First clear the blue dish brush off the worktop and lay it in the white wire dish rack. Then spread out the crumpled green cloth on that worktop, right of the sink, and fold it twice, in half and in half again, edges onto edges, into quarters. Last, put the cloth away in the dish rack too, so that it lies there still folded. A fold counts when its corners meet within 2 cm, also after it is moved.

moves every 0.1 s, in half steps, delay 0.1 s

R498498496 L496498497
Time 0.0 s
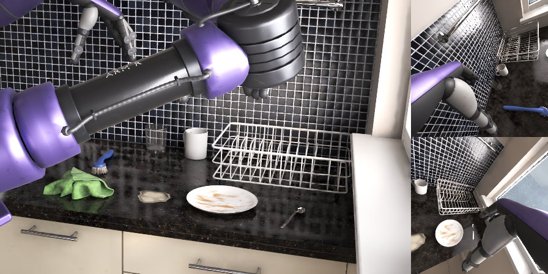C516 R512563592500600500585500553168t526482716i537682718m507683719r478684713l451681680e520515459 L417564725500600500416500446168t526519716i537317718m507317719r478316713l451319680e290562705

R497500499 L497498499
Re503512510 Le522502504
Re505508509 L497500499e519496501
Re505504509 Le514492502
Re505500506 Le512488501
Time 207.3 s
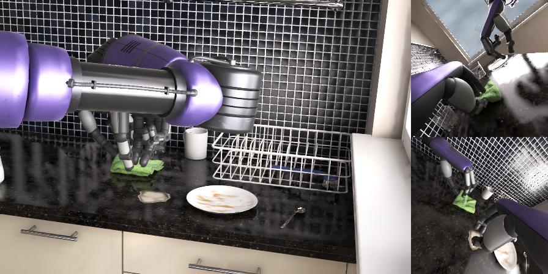C516 R456621628500600500542500591024t526556717i541607719m511607719r483570616l462569604e509545495 L435632690543589486415546527020t526442718i541395719m511395719r483430616l463432604e258566688

L486464503509500525500e544486524
L488462504511500526500e549504520
L488466504509500522500e552514518
L490474503507500517500
L493482499506500511500
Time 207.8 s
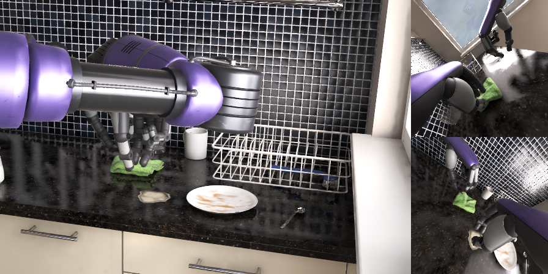C516 R456622628500600500542500591024t526556717i541607719m511607719r483570616l462569604e509545495 L431625692521597493407523529020t526442718i541395719m511395719r483430616l463432604e264559693

L495490498
L496496497500500500500
hold
hold
hold
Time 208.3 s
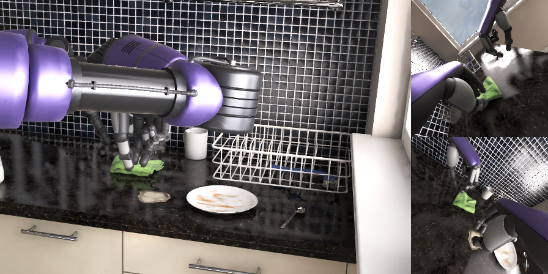C516 R456622628500600500542500591024t526556717i541607719m511607719r483570616l462569604e509545495 L431624692519598493407520529020t526442718i541395719m511395719r483430616l463432604e265559693

hold
L497496499
hold
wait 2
L506506499503500505500t500508500i500492500m500492500
L516514496504498512500t500512500i500488500m500488500
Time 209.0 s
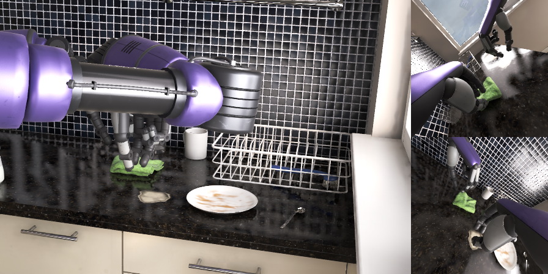C516 R456621628500600500542500591024t526556717i541607719m511607719r483570616l462569604e510545495 L431625692518598494406519530023t526443718i541394719m511393719r483430616l463432604e267560693

L524520494506498515500
L526518493508498516500
L524516494508498516500
L521516493506498512500
L515518494506500508500
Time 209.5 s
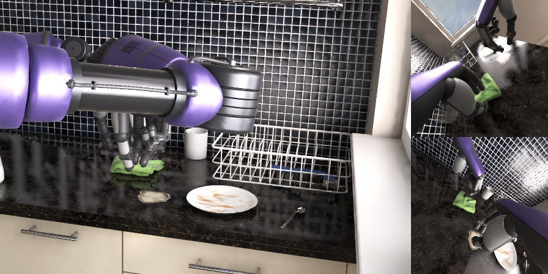C516 R456621628500600500542500591024t526556717i541607719m511607719r483570616l462569604e509545495 L437630691502600498404503528044t526453718i541383719m511383719r483430616l463432604e283569695

L509520495505500504500
L504518498
L501520497
L499520498
L497520499
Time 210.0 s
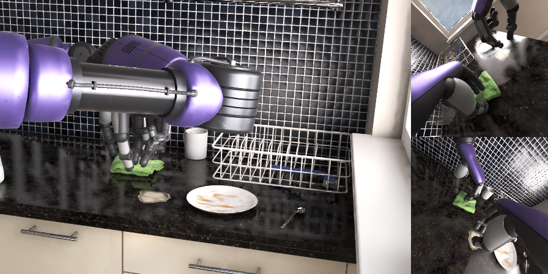C516 R456621628500600500542500591024t526556717i541607719m511607719r483570616l462569604e509545495 L439636690500600500404500528044t526453718i541383719m511383719r483430616l463432604e287572695

L497520499
L499518498
L499510498
L497504499
hold
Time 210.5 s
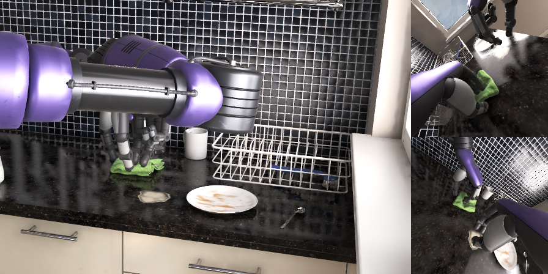C516 R456621628500600500542500591024t526556717i541607719m511607719r483570616l462569604e509545495 L439640690501600500404501528043t526453718i541384719m511383719r483430616l463432604e286573694

hold
Lt500494500i500503500m500503500
Lt500493500i500504500m500504500
Li500504500m500504500
Lt500495500i500505500m500504500
Lt500496500i500505500m500504500
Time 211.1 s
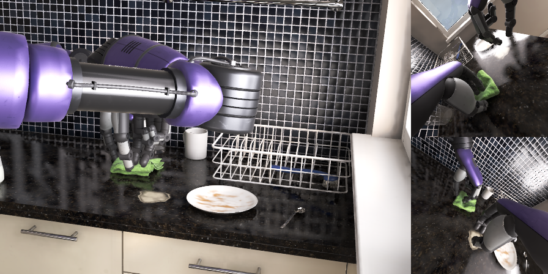C516 R456621628500600500542500591024t526556717i541607719m511607719r483570616l462569604e509545495 L439640690501600500404501528033t526447718i541387719m511387719r483430616l463432604e286573694

Lt500496500i500505500m500504500
Lt500496500i500505500m500504500
Lt500496500i500505500m500504500
Lt500495500i500505500m500504501
Lt500495500i500505500m500504501
